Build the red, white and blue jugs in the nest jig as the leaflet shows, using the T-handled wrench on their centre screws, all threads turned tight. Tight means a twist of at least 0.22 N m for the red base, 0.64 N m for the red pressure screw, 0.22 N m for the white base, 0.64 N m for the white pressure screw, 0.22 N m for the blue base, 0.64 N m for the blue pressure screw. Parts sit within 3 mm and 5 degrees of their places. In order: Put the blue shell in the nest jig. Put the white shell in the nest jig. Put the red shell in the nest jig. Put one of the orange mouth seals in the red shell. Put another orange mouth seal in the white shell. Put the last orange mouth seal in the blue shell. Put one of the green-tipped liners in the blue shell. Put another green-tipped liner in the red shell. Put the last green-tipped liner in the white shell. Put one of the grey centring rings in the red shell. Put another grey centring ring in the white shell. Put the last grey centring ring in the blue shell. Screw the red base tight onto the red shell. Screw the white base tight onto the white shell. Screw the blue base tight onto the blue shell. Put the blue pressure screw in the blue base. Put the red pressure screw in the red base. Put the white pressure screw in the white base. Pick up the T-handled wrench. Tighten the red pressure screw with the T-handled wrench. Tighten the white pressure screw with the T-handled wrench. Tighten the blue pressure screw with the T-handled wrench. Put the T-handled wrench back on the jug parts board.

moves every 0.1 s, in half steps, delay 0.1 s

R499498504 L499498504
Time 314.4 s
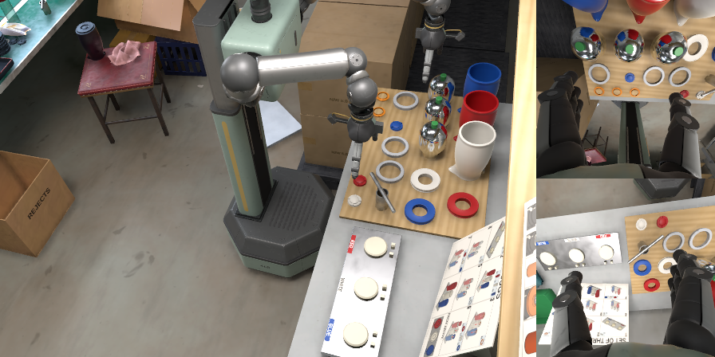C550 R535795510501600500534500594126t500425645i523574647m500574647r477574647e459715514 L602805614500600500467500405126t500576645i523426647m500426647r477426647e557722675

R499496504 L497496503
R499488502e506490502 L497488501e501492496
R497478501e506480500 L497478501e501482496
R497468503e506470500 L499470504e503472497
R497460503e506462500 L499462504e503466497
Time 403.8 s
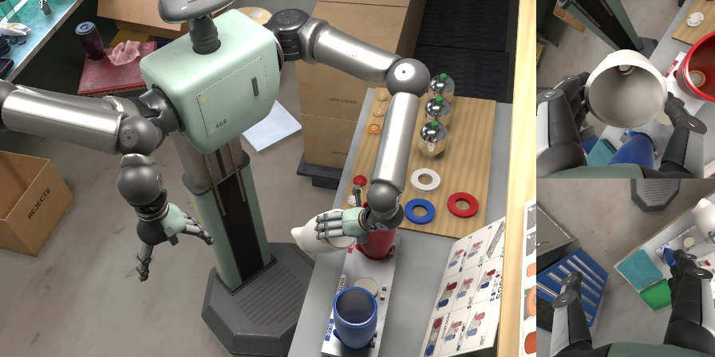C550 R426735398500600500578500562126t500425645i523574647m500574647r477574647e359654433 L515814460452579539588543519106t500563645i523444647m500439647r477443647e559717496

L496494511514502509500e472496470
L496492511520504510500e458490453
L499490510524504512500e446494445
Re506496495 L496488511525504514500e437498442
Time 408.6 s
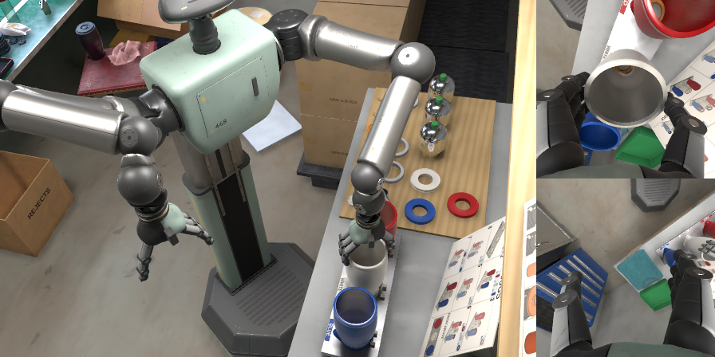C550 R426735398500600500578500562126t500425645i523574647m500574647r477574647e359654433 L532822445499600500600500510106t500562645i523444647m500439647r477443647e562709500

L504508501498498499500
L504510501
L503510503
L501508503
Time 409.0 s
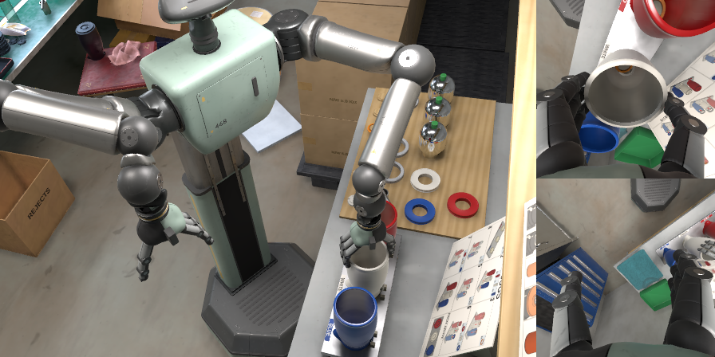C550 R426735398500600500578500562126t500425645i523574647m500574647r477574647e359654433 L533825445500600500599500511106t500562645i523444647m500439647r477443647e562711500

L499508502
L499508504
L499508504e495502494
L501508503
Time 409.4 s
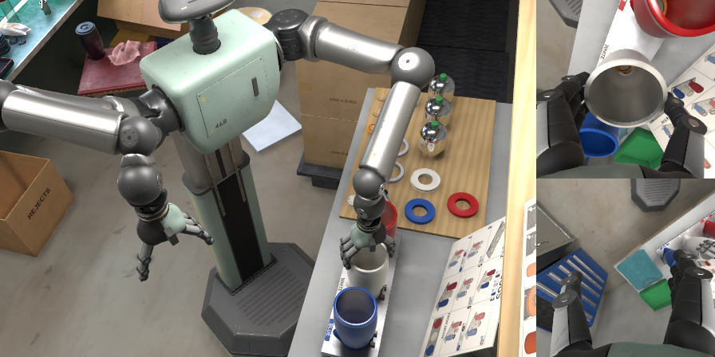C550 R426735398500600500578500562126t500425645i523574647m500574647r477574647e359654434 L533827445500600500599500511106t500562645i523444647m500439647r477443647e561712499

L499508502
L499508502
L499510504
L501510504
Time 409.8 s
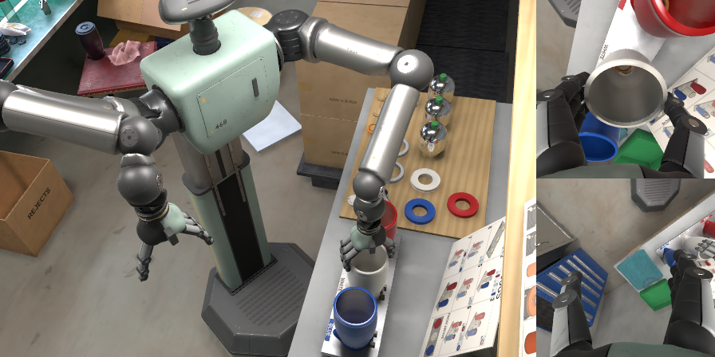C550 R426735398500600500578500562126t500425645i523574647m500574647r477574647e359654434 L533830445500600500599500511106t500562645i523444647m500439647r477443647e561714499

L501508504
L499498504
L501498503
hold
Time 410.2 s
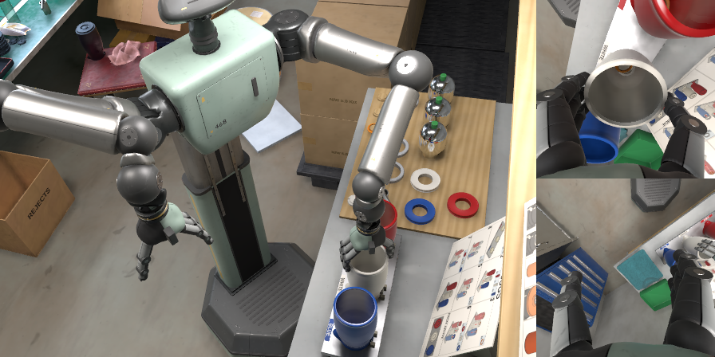C550 R426735398500600500578500562126t500425645i523574647m500574647r477574647e359654434 L533830445500600500599500511106t500562645i523443647m500439647r477443647e561714498

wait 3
Lt500475502i500511501m500517502r500511501
Lt500492501i500504500m500506501r500504500
Lt500501500i500499500m500499500r500499500
L499496502
L499484504i500499500m500499500r500499500
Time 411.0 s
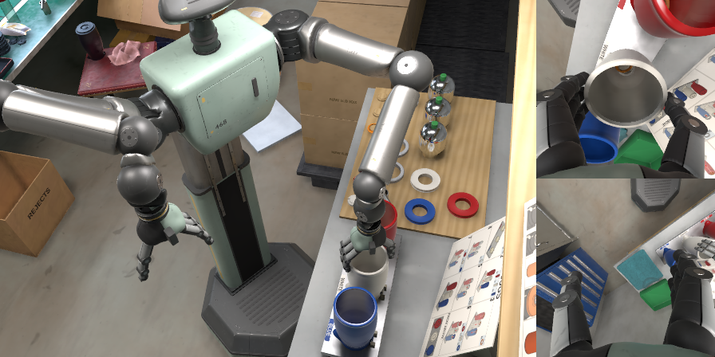C550 R426735398500600500578500562126t500425645i523574647m500574647r477574647e359654434 L533830445500600500599500511109t500564645i523442646m500437646r477441647e561714499

L501472504t500500501
L501470503t500502500i500497500m500497500r500497500
L499474502t500506500i500492500m500494500r500494500
L499484504t500508499i500489500m500491500r500490500
